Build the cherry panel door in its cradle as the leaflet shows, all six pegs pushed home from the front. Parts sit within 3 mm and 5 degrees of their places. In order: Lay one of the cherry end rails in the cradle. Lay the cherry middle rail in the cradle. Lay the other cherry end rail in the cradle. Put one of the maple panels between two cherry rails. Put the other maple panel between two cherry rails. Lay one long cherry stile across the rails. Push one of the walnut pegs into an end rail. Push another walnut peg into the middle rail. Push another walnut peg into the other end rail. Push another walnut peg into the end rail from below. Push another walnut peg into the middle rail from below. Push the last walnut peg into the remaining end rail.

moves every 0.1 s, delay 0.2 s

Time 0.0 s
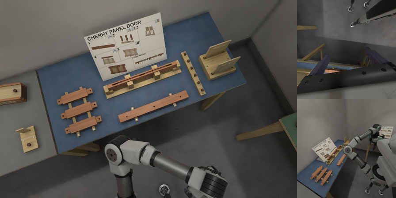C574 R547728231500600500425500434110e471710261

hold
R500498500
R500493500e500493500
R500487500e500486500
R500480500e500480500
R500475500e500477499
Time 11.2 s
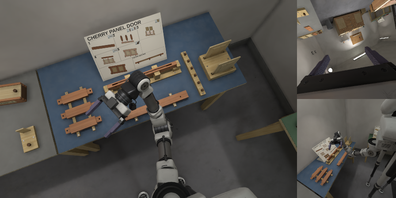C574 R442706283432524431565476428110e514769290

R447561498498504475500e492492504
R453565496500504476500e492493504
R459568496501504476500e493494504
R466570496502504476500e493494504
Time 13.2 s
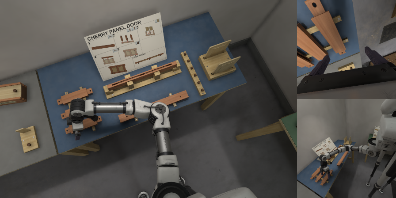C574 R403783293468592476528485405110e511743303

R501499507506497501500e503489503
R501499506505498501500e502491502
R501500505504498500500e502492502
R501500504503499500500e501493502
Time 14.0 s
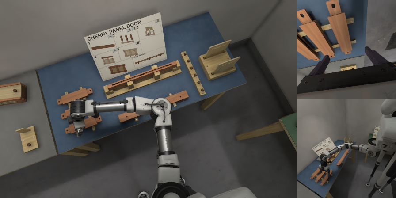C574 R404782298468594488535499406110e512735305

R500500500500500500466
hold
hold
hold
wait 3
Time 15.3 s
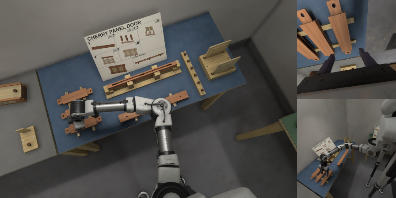C574 R404783298468594488535500406076e512735305

R499531502
R499534501e499514496
R500532501
R500527500501500500500
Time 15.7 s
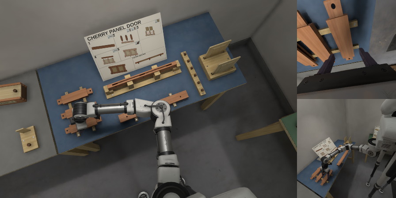C574 R404795299468594488535500406076e512741304

R500520500
R500510500
R500503500
hold
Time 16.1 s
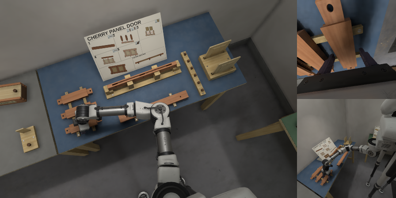C574 R404804299468594489535501406076e512745303

R500500500500500500460
R500500500500500500460
R500500500500500500460
R500500500500500500460
R500500500500500500460
R500500500500500500490
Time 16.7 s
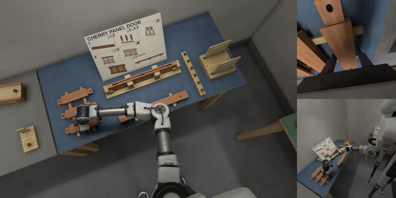C574 R404804299468594489535501406050e512745302

R500500500500500500490
R500500500500500500490
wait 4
R500490500
R501478500
R504463502503498498500e501477507
R510455503507494496500e502467509
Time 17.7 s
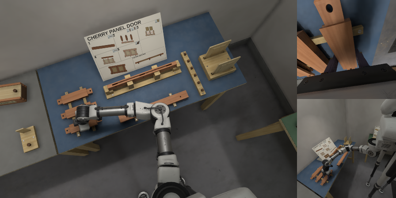C574 R404803299468594489535501406049e512745303

R522454507515488493500e506457510
R534459510522482490500e512451509
R540461512527479487500e512450506
R540461513528478487500e514450503
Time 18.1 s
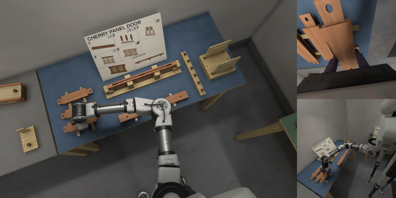C574 R408786301473596497543509410049e514733306

R541461516528479487500e521449500
R545465519527479487500e526452496
R548471524524481488500e536461493
R549477529521484490500e544468490
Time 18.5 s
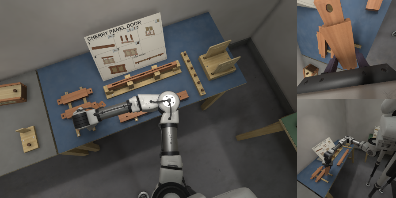C574 R427769307488594532573531439049e524708307

R550485533518487492500e551477487
R550490535515489493500e551482483
R549493536513490494500e553487480
R549493536513490494500e552488476
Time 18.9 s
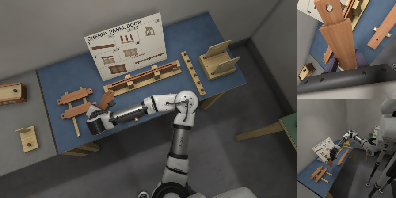C574 R444760317490584553587534464049e538699303

R549493536513490494500e551490473
R549494536513491494500e549491470
R548493536513491495500e547493467
R549493535513490494500e544495465
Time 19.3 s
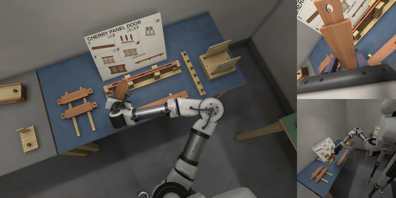C574 R465758332488574566594530483049e559694294

R549492535513490494500e541497464
R549493535513490495500e537499463
R548493535513490495500
R548493535513491494500
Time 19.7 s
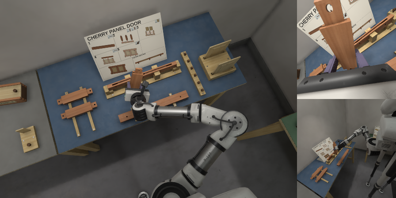C574 R487755348483561578597523504049e581691276

R548492535513491494500
R548492535513490495500
R548494536513490495500
R545496538512491495500
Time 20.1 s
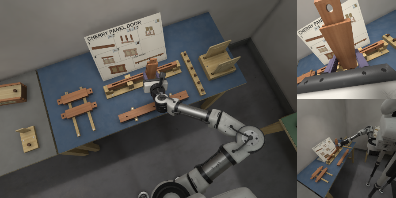C574 R504752361477549584597514518049e589693267

R539501541509494496500
R531506540507496497500
R521511532504497499500
R513515521502498499500
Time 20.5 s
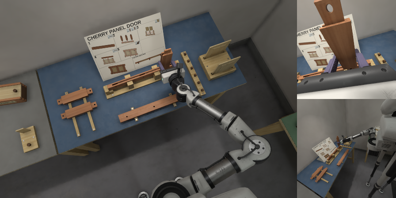C574 R523751376469538587595503532049e595699260

R506516511
R502515505501500500500
R500510502
hold
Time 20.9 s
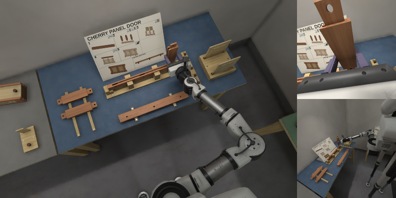C574 R529756386467535588594500535049e595707263

hold
hold
hold
hold
hold
